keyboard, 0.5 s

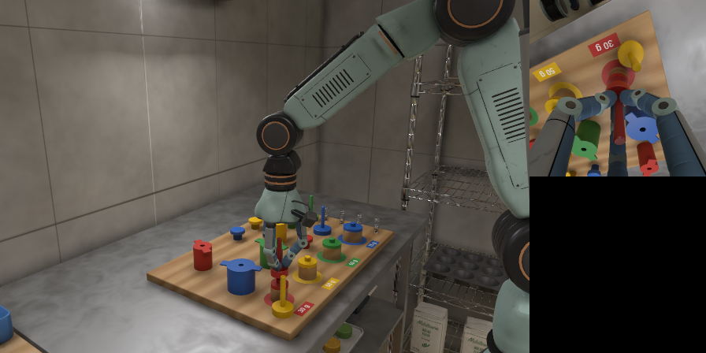R 30 370 739, 1 100 0, -100 1 -3, 5, tips 0 -10 146, 9 6 146, -9 5 146. Base. Camera 477, 0 26 97, 100 0 0

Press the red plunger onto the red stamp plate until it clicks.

> f5 x5
